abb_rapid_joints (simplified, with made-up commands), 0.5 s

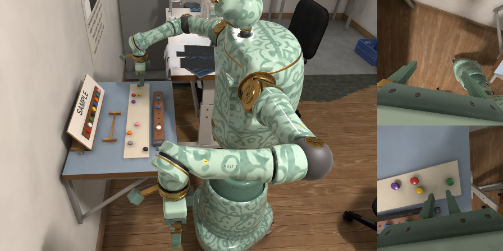R joints 71 66 -71 107 112 -106 74, 447 -356 902, -1 0 -100, -3 -100 0, 29. L joints 31 101 -20 100 137 -111 43, 365 546 1057, 0 0 -100, 0 -100 0, 110. Torso joints 314. Base. Camera 400 966 1712, -11 -76 -64, -99 12 3
T_ROB_R: MoveAbsJ [70.6,66.1,-71.3,106.7,111.9,-105.7,74.4], v10, fine, tool0;
T_ROB_R: g_MoveTo 28.5;
T_ROB_L: MoveAbsJ [30.7,101.5,-19.7,100.4,137.3,-111.5,42.7], v10, fine, tool0;
T_ROB_L: g_MoveTo 110.0;
Set_torso [314.5];
Set_base [0.0,0.0,0.0];

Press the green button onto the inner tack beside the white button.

T_ROB_R: MoveAbsJ [69.9,66.2,-70.0,100.2,111.2,-104.4,66.9], v80, fine, tool0;
T_ROB_L: MoveAbsJ [30.6,101.4,-19.6,100.4,137.3,-111.5,42.8], v10, fine, tool0;
